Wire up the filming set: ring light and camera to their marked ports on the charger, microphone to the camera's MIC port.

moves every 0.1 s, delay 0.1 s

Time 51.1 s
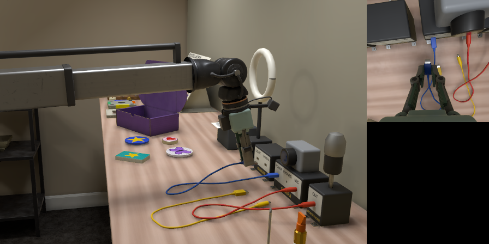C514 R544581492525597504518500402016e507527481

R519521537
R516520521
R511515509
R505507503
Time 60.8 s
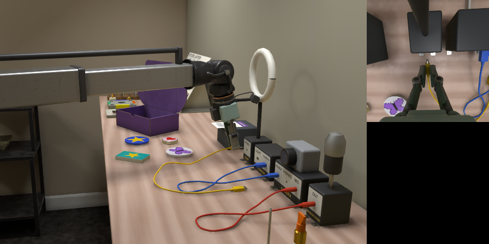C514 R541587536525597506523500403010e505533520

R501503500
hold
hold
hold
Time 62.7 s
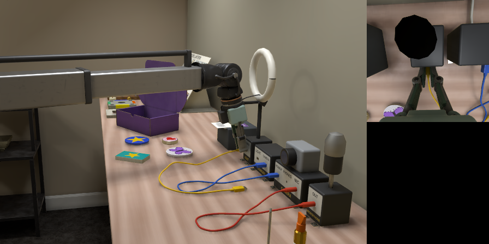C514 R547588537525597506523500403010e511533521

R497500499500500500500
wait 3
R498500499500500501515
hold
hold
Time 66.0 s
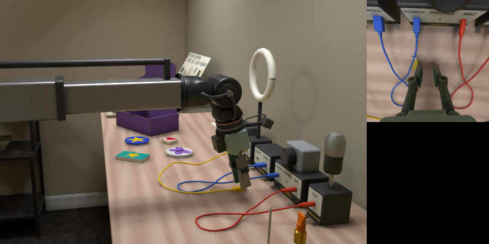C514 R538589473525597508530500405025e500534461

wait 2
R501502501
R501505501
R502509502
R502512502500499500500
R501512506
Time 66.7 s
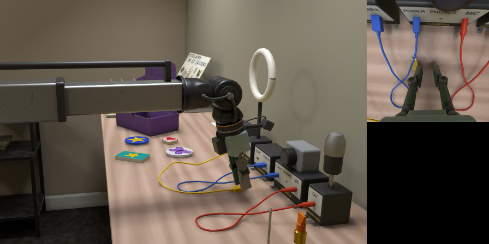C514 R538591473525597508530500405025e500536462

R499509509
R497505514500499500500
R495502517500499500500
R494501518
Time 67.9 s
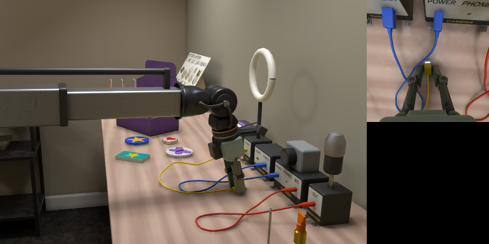C514 R536596482524597508532500405025e499541469

R500501500500500500475
hold
hold
hold
hold
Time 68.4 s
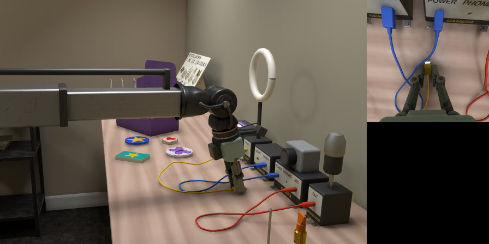C514 R536597482525597508532500405016e499541469

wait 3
R498493499
R495484499
R491469500500501500500
R489458505500502500500
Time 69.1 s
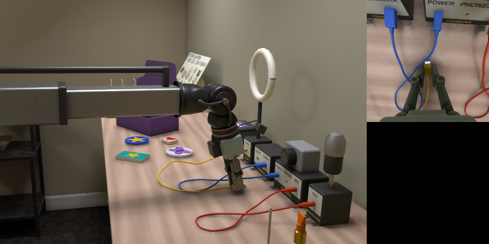C514 R535593482524597508532500405016e498538469

R494458519500503500500
R501467535500504500500
R510481551500504500500
R516492561500504500500
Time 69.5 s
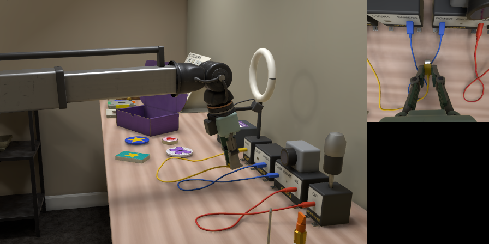C514 R534581491525597508529500404016e497527478

R521500564500505500500
R524506563500505500500
R525515550
R524521535
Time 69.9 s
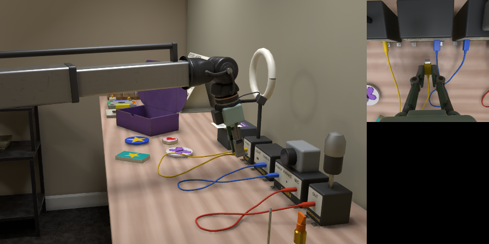C514 R542582511525597506524500403016e505528497

R519520519
R512514509
R505507503
hold
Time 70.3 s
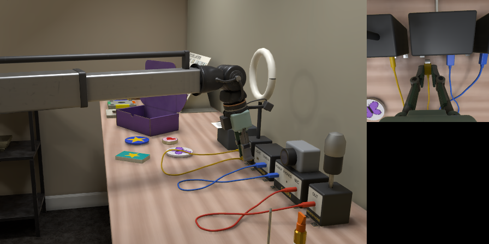C514 R547587515525597506523500403016e510533501

R501501500
hold
hold
R500500500500501500500
hold
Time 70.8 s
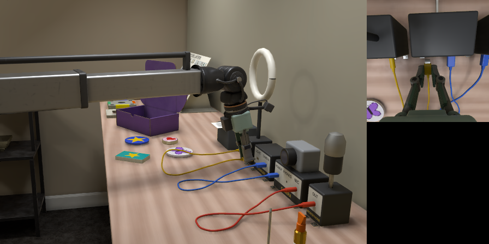C514 R547588515525597506523500403016e510533501

hold
hold
R502500500
R504500501
R506500501
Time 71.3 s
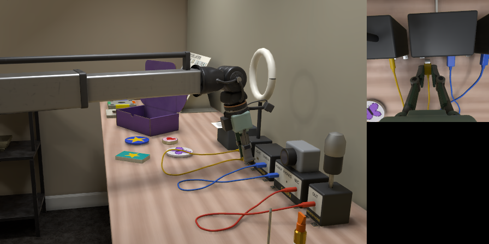C514 R547588515525597506522500403016e510533501

R507500502
R510500502
R512500503500500499500
R514500503
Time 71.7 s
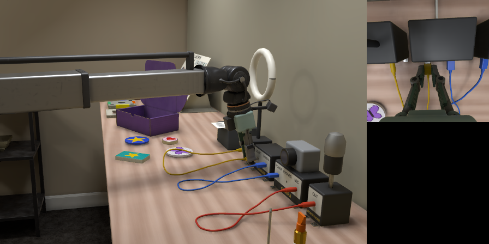C514 R550588516525597506522500403016e513533502

R515500503501500497500
R514500503
R510500502
R504500501500500498500
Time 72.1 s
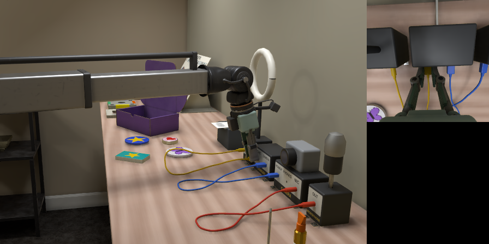C514 R551588516525597506523500403016e515534503

R498500500500500499500
R497500499
R497500499500500500500
hold
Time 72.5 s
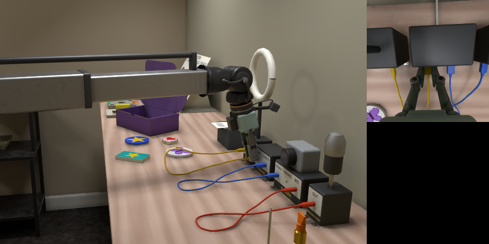C514 R551588516526596506523500403016e514533502

hold
hold
R498500499500500501511
hold
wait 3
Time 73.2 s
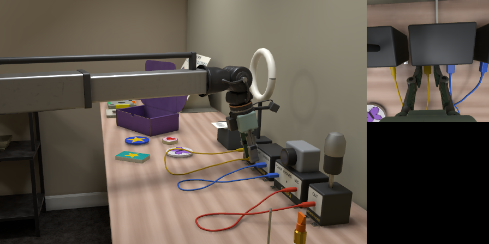C514 R551588516525597506523500403027e514533502

hold
R497493500
R494485499
R484472496
R474463493
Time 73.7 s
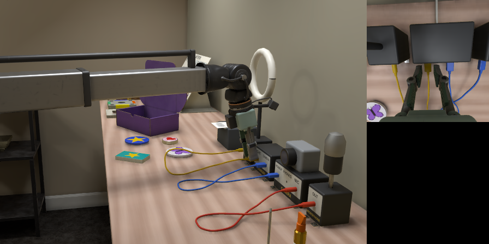C514 R548583516525597506523500403027e512530502

R461459491
R453460489
R454466489
R462474490
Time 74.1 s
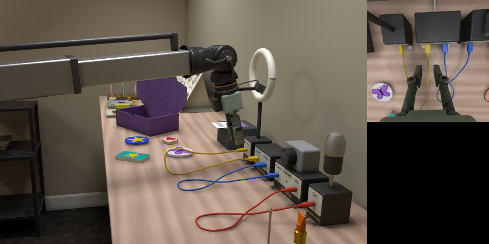C514 R534570512525597506523500403027e499519498

R475483494
R485490497
hold
hold
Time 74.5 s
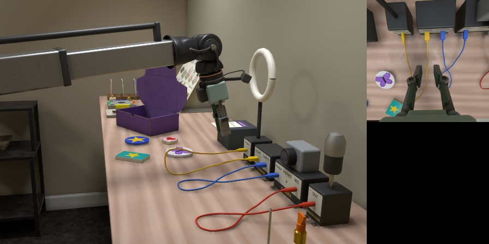C514 R529567511525597506523500403027e492514497

hold
hold
hold
hold
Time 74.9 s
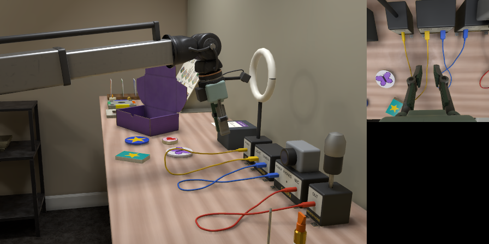C514 R529567511525597506523500403027e492514497

hold
hold
hold
hold
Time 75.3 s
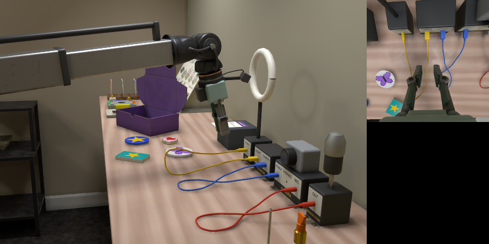C514 R529567511525597506523500403027e492514497

done
